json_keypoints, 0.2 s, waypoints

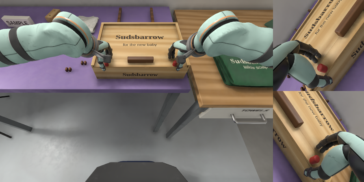R 529 -145 89, 0 0 -100, 97 26 0, 50, tips 13 10 104, 18 73 105, 3 72 105. L 528 113 89, 0 0 -100, -98 20 0, 46, tips 12 -12 104, 18 -73 105, 4 -68 105. Base. Head 0 45. Camera 193 0 436, 52 0 -86, 0 -100 0
{"right": {"points": [529.4, -145.0, 209.2, 495.5, -153.8, 89.1, 563.4, -135.4, 89.3], "thumb": [12.5, 9.9, 104.3], "index": [17.6, 73.4, 105.1], "middle": [3.3, 72.2, 104.9]}, "left": {"points": [528.3, 113.4, 209.1, 495.9, 119.9, 89.0, 560.8, 106.3, 89.1], "thumb": [12.4, -11.5, 104.3], "index": [18.4, -72.7, 105.3], "middle": [3.8, -68.2, 104.6]}, "base": [0.0, 0.0, 0.000], "head": [0.000, 0.786]}

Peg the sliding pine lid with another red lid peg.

{"right": {"points": [530.2, -145.3, 224.2, 480.8, -157.5, 104.4, 578.1, -131.7, 104.0], "thumb": [12.5, -7.5, 103.8], "index": [17.5, 92.3, 101.9], "middle": [3.8, 90.6, 103.7]}, "left": {"points": [528.3, 113.2, 224.1, 479.1, 123.4, 104.1, 577.6, 102.8, 104.1], "thumb": [12.4, 7.0, 103.8], "index": [16.8, -93.4, 102.5], "middle": [3.8, -87.9, 104.6]}, "base": [-0.3, -0.6, 0.000], "head": [0.015, 0.783]}
